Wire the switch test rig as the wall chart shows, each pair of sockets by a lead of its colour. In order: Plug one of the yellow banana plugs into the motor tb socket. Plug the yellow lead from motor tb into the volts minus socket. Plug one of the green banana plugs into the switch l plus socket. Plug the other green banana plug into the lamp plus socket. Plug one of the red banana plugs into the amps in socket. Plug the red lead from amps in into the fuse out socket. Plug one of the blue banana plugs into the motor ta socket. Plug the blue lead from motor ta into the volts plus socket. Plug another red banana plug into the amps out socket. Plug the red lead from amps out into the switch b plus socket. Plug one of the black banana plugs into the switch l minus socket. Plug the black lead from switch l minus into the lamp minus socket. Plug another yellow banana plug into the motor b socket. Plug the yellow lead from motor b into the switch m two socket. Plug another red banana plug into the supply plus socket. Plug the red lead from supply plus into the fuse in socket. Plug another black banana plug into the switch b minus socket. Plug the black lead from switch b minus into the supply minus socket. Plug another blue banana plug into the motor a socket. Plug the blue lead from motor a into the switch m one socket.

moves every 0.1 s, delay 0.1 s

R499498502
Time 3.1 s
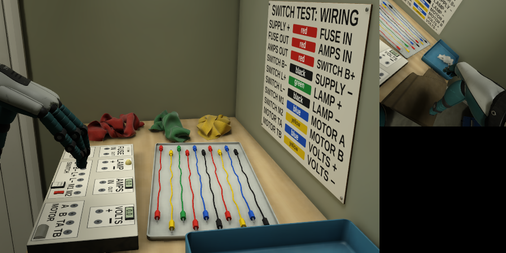C519 R447560374500600500597500524096t515488623i521606624m504606625r487607622l472604602e410566313

R499495501
R498488501e496489497
R498479501500500499500e494481498
R498471502e496476501
R498471502e498477503
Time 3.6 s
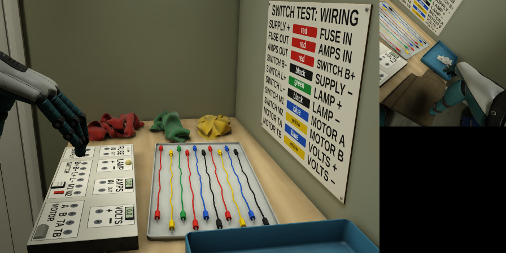C519 R447555373500600500597500524096t515488623i521606624m504606625r487607622l472604602e411562313

R499473502e497478501
R500476501e494478499
R500477501e494478498
R500481501e492479497
R500487502e490483494
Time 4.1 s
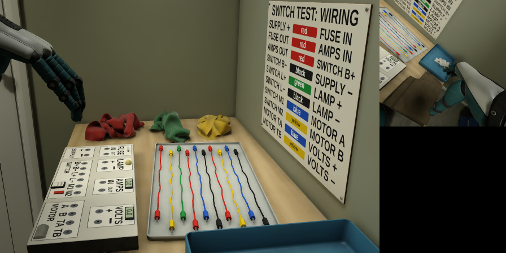C519 R447542373500600500597500524096t515488623i521606624m504606625r487607622l472604602e410552315

R499495502
hold
hold
hold
hold
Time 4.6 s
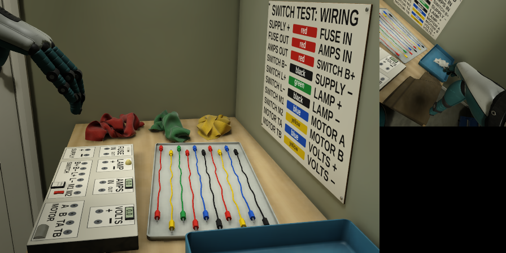C519 R447541373500600500597500524096t515488623i521606624m504606625r487607622l472604602e408548315

R499498502
Ri499500500m500493500r500499500
Ri497500500m500467494r500480501l501492504
Ri495500500m501445473r501448487l503463506
Ri495500500m502450457r502438457l507439486
Rm502474461r502460447l506448460
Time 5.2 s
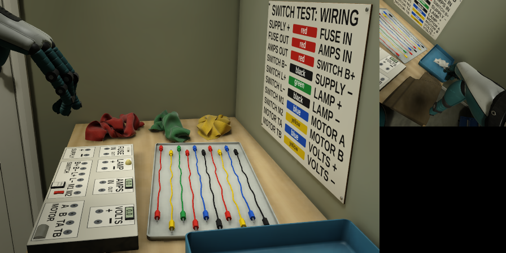C519 R447541373500600500597500524085t515488623i518605624m504570617r488580621l473590608e408548315

Rl504475456
Rm500498493r501499488l500497475
Rm500499495r500500498l501500492
Rr500500498l501500498
Rr500500498l500500498
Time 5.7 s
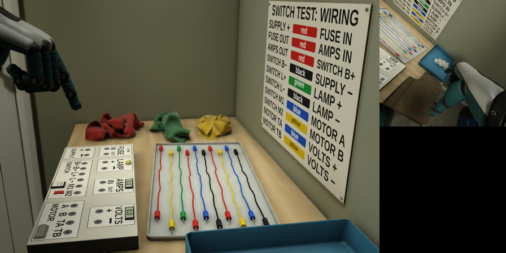C519 R447541373500600500597500524072t515488623i515605624m506543577r490540570l479539564e408548315

Rr500500498l500500498 B500503500
Rr500500498l500500498 B501510502
Rl500500498 B501520503
B502529504
B502538506
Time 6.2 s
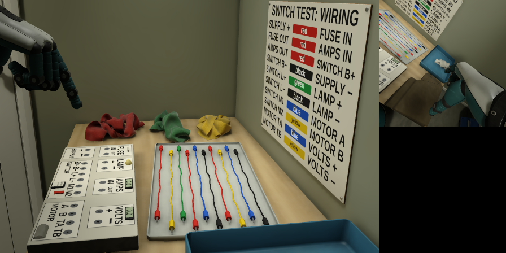C519 R446541377500600501597500524072t515488623i515605624m506543574r490540566l479539561e409548320

B503546508
B503553508
B503558509
B503563510
B503566510
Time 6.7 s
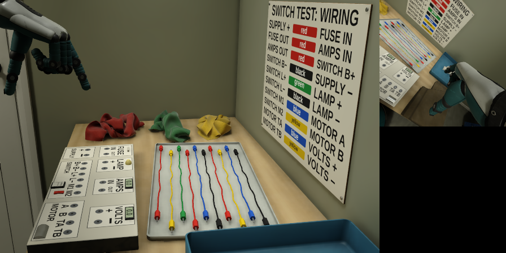C519 R442541407500600500596500527072t515488623i515605624m506543574r490540566l478539560e406549348

B504568511
B504569511
B503569511
B503566510
B504562510
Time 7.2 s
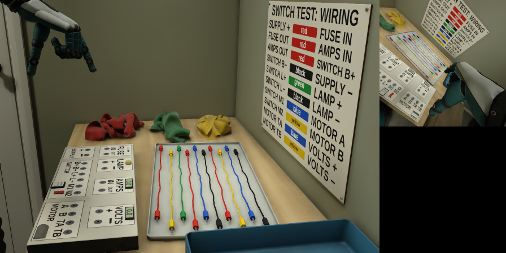C519 R435541447500600500595500531072t515488623i515605624m506543574r490540566l478539560e401548386

B503559509
R500499500500500501500 B503553508
B503547507
B502538506
B501530505
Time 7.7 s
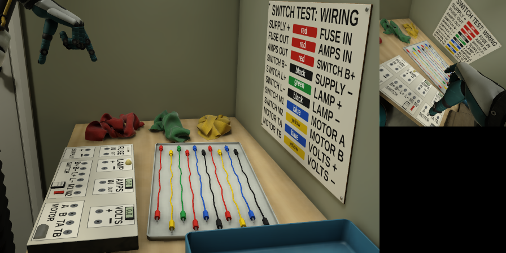C519 R428541481499600500594500534072t515488623i515605624m506543574r490540566l478539560e396548417

B501521504
B501511502
hold
hold
hold
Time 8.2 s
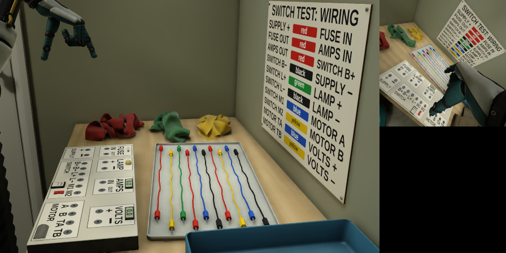C519 R425541491500600500594500535072t515488623i515605624m506543574r490540566l478539560e394548427

hold
hold
hold
hold
hold
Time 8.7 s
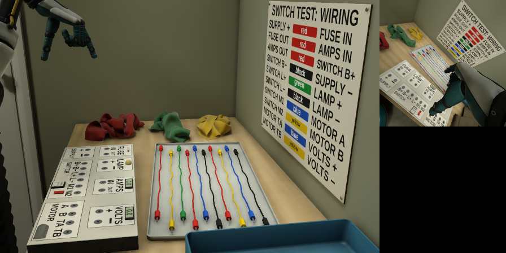C519 R425541491500600500594500535072t515488623i515605624m506543574r490540566l478539560e395548429

R499498501
hold
hold
hold
hold
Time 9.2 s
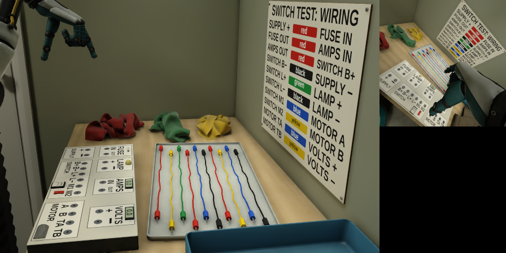C519 R425541491499600500594500535072t515488623i515605624m506543574r490540566l478539560e395549429

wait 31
R499499502
R498499503502500500500
R498499506503500501500
R497499508505501502500
R497499510506501503500
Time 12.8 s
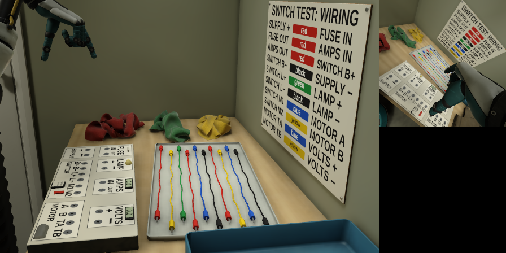C519 R425541492499600502594500535072t515488623i515605624m506543574r490540566l478539560e394548428

R496499511508501504500
R495499514510501504500
R494499516511502505500
R492498517512502507500
R492497519514503508500
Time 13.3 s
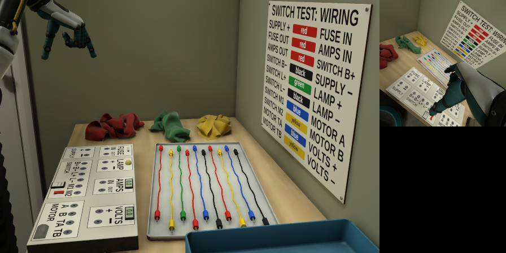C519 R423541498493598517594502533072t515488623i515605624m506543574r490540566l478539560e394550428

R491496520516503509500
R490495521517504511500
R489494522518504513500
R489492523520505515500
R488489523521505517500
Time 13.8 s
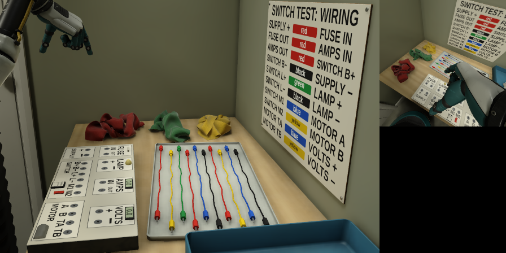C519 R418540508478587543595510529072t515488623i515605624m506543574r490540566l478539560e392553429

R488486522522506520500
R488484521523507522500
R489481520523507525500
R491478518523507527500
R493475516524508530500
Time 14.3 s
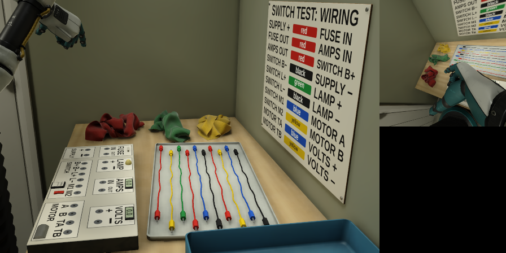C519 R412532520459553574591533526072t515488623i515605624m506543574r490540566l478539560e389556428

R496473513525509533500
R500472509525508536500
R505471505525508539500
R510470502525508542500
R515471498525507544500
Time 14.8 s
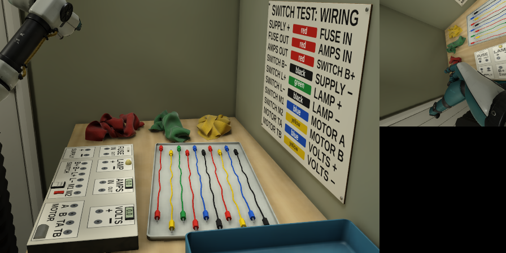C519 R411517525458492590565567537072t515488623i515605624m506543574r490540566l478539560e385561427

R520473494525507546500
R526477490525506548500
R531481486526505550500
R537487481527505552500
R541495478527504554500
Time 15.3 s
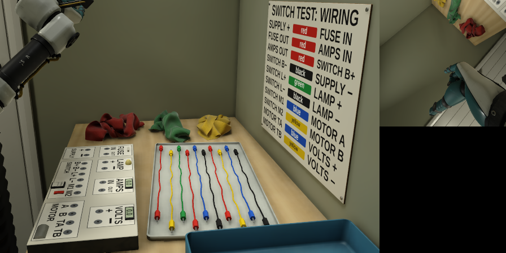C519 R424502521501435576508576565072t515488623i515605624m506543574r490540566l478539560e380565426

R545503475528503555500
R547511473529502555500
R548520470530502555500
R547529469531503555500
R545538468533503556500
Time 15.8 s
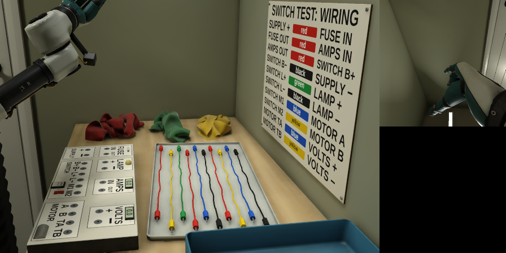C519 R450506505569441542462519590072t515488623i515605624m506543574r490540566l478539560e373569424

R542546467535504555500
R538554467536505554500
R534562467537506554500
R528568467539508553500
R522573468542510553500
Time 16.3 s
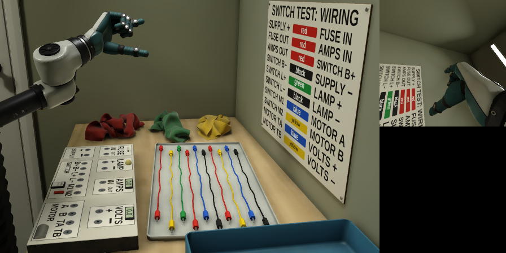C519 R472533487597510520490437577072t515488623i515605624m506543574r490540566l478539560e365572422

R516572472542510550500
R511563480539508543500
R508549490534505533500
R508534498530503524500
R509521505526501518500
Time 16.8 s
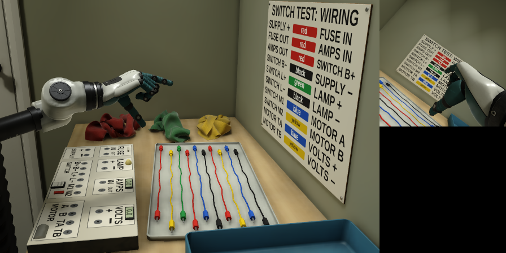C519 R479569475569562537559422521072t515488623i515605624m506543574r490540566l478539560e360576423

R510515509525499514500
R514516513525500513500
R520523516520503514500
R523530519509505514500
R523532521498506512500
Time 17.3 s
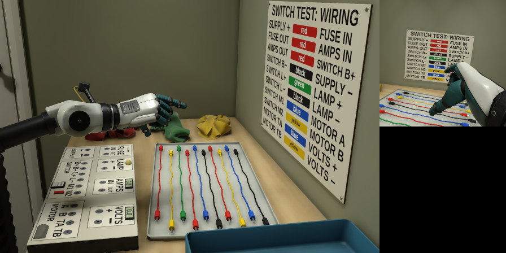C519 R485580480553557563579439489072t515488623i515605624m506543574r490540566l478539560e364582434

R520532523491506512500
R517529526489506512500
R513526529488504512500
R509522533488503512500
R505518536489501512500
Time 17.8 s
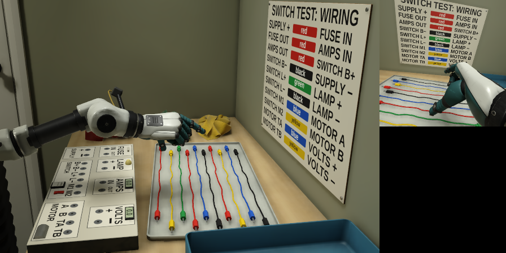C519 R495597492544574551589456487072t515488623i515605624m506543574r490540566l478539560e374589460

R502514540489500512500
R500510541490499512500
R497506541490498511500
R495503540490497510500
R493500539490497510500
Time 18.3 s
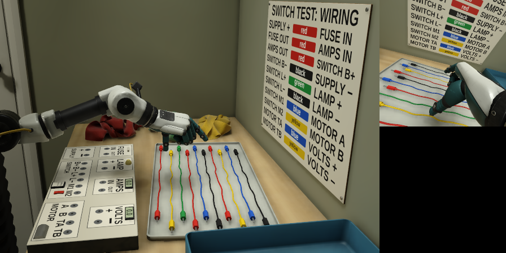C519 R496605511527589536596473494072t515488623i515605624m506543574r490540566l478539560e382586483

R491496538491497509500
R490494536492497508500
R489493534492496507500
R489491531492496507500
R489490528493496506500
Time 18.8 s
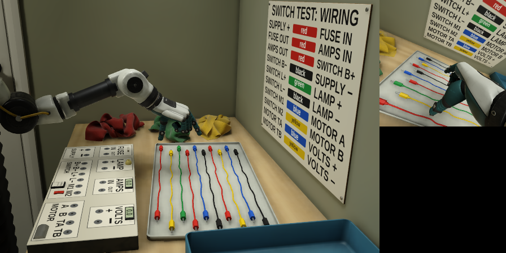C519 R492605529511597523599488502072t515488623i515605624m506543574r490540566l478539560e385579500

R490490525494497505500
R490491522494497504500
R491490519495497503500
R492491516496498503500
R493492513497498502500
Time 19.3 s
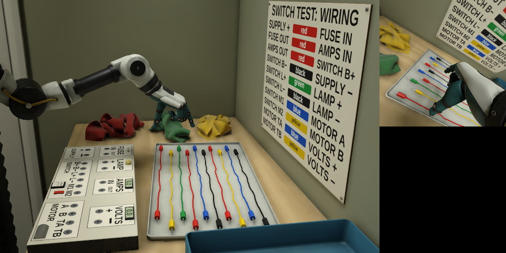C519 R487601540502599513600497509072t515488623i515605624m506543574r490540566l478539560e387573511

R494494509497499502500
R495495506498499501500
R497496504
hold
hold
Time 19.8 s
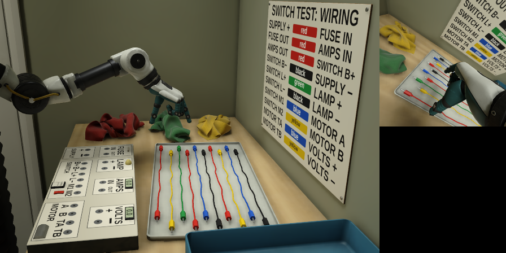C519 R484599544499600509599500511072t515488623i515605624m506543574r490540566l478539560e387570514

hold
hold
hold
R498497501
hold
R498497501
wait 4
R499509500t500509502i500485502
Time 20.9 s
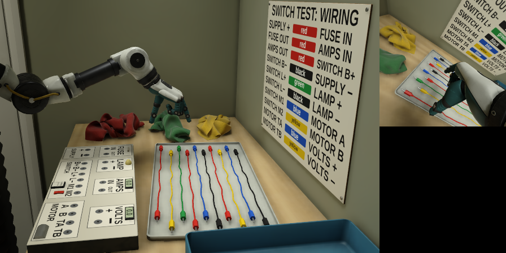C519 R484599545499600509599500511072t515488623i515605624m506543574r490540566l478539560e386570514

R499522500t500512501i500483498
R499539499499500500500t500513501i500485496
R499546500t500509497i501487483
R498542500t500509492i501489485
R498531501t500512484i501490490
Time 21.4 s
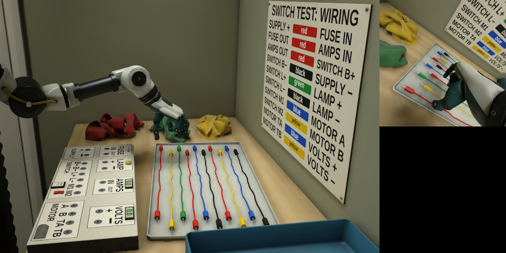C519 R484615544499600508599500511042t515504623i516580614m506543574r490540566l478539560e385573513

R498516501t500510485i501490497
R498505501500500500500t501511490i501489500
Rt501511496i501495500
Rt501510499i500496500
Rt500502500i500498499
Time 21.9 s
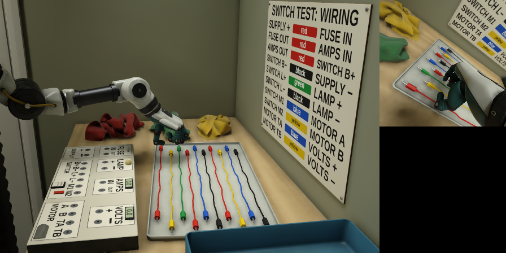C519 R484621544499600508599500511018t516522607i517567608m506543574r490540566l478539560e385574512

Rt500503498i501491496m500500498r500500498l501501498
Rt500501500i500499500m500501500r500501500l501500500
Rt501503500m500500501r500500501
R498502501500501500500t501502500i500500501m500500501r500500501
R498508502500502500500t501508497i501493497m500500497r500500498l500500498
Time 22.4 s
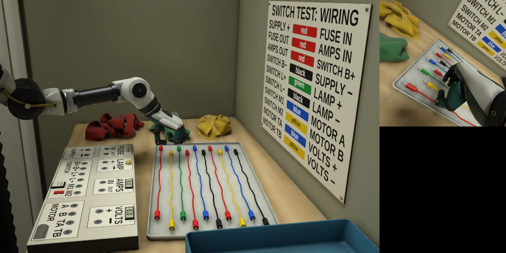C519 R484621544499600508599500511012t517527606i518564608m506543574r490540566l479539560e385574512

R498515503500503500500t500502500i500501500m500501500r500501500l500500499
R499517503501504499500t500500501m500500501r500500501
R499516502l500500501
R499513501500502500500
R499509501
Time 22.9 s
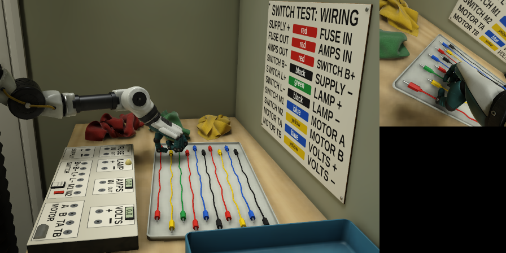C519 R484629545499600509600500506010t518529606i518565607m506543574r490540566l479539559e385573512

R499505501
R499502500
R499500500
hold
hold
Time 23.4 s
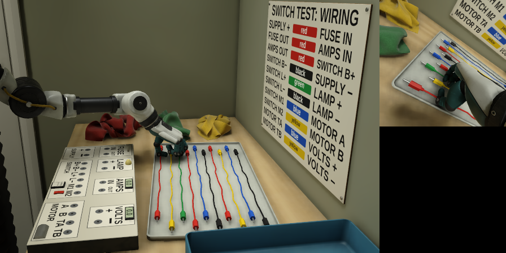C519 R484632545499600509600500505010t517529606i518565608m506543574r490540566l479539560e385573512

Rt500505500i500495500
hold
Ri501495500
Ri501495500
Rt500501500i501495500
Rt500501500i500495500
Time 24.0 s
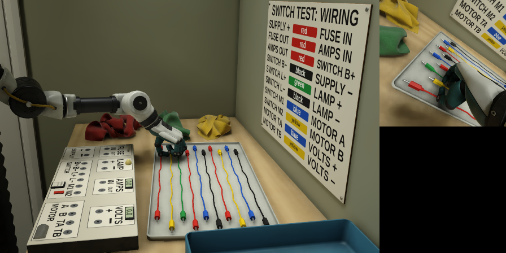C519 R484632545499600509600500505002t518534606i519559608m506543574r490540566l479539560e385573512

Rt500499500i500499500
Rt500502498i500496498m500500499r500500499l500500499
Rt501504498i501496498m500500497r500500497l500500498
R498496500l501500497
R499492500t501504499i501496499m500500497r500500497
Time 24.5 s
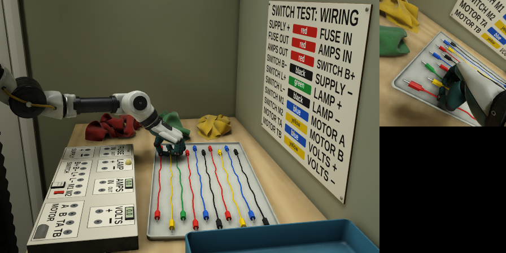C519 R484632545499600509600500505000t517535606i519555607m506543573r490540565l478539559e385573512

R499489501t500503499m500500497r500500497l501501497
R499486501t500504498i500496498m500500497r500500497
R498481501t500505498i500496498m500500497r500500497l500500498
R498479500m500500497r500500497l500500498
R499480500i501495498m500500497l500501498
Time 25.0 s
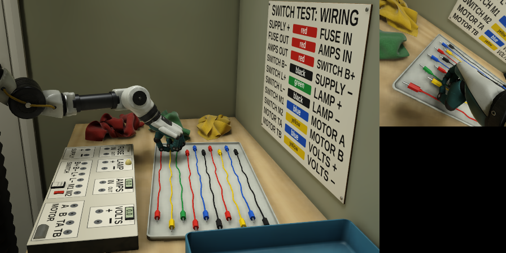C519 R484627545499600509600500505000t518537606i519553607m506543568r490540561l479540554e385573513

R499486500m500500497r500501498l500501498
R499492501t501505498m500501498r500501498
hold
Ri501495497m500501499r499501499l500501499
hold
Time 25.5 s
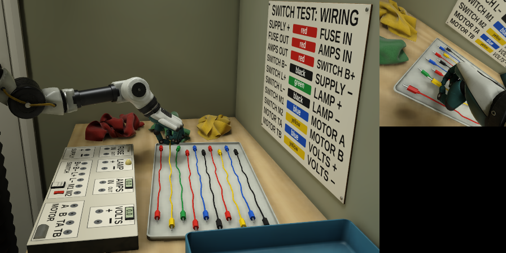C519 R484621546499600509600500505000t518537606i519553608m506544564r490541557l479541552e384573513

R499497500
R498490496497498498500r500501499
R497479490494495497500
R496466483490493496500
R495455478487491494500
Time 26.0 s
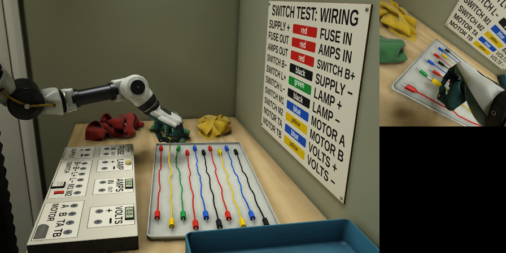C519 R484618544501600505600499509000t518537606i519553608m506545563r490542556l478542551e383574513

R495449475485489493500t500506497i501494496r500501500
R494449475484489493500t500507497i501493496
R495449475484489493500t501508496i502492495
R494449475484489494500t501509495i502491494
R494448474484489494500t501510494i501490493
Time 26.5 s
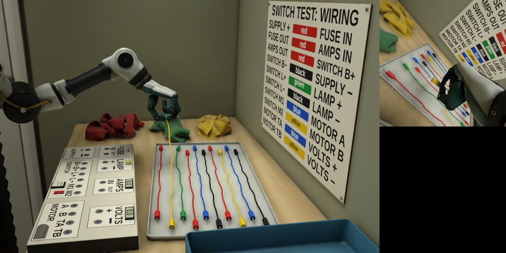C519 R482595531514597482596491527000t518537606i520553608m506545563r490543556l478542551e381576513

R494449475484490493500t501512494i500489493
R495449475484490493500
R495449475484489493500t502511494i500490494r500500499
R494449475484489493500t502509495i501491495m500500499
R494449475484489493500
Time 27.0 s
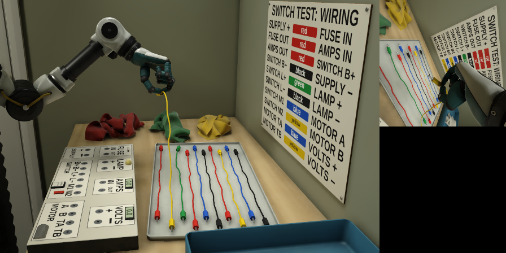C519 R481569517531587461588490547000t516538606i519553608m506545563r490543556l478542551e383575512

R494448475484490493500
R494449475484490494500
R494451474485490494500
R495455473486490494500t501506497i500494496
R497465468488492495500
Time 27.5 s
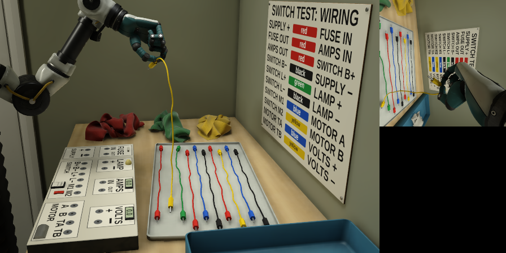C519 R479544503548569447577496564000t517538606i521553608m506545562r490543556l478542551e390570510

R500477464491494496500
R503491458495497498500
R505502454498499499500
R506508452
R506509452
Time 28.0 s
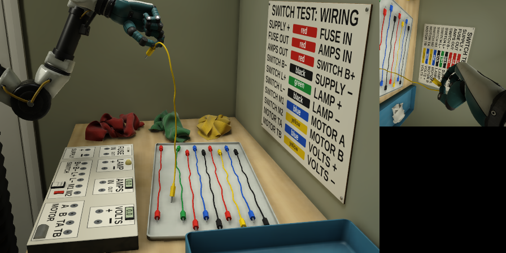C519 R481535484557559443571500571000t517538607i520553608m506545562r490543556l478542551e397570491

R506509452
R506509451
R506509452
R505510454
R505513460
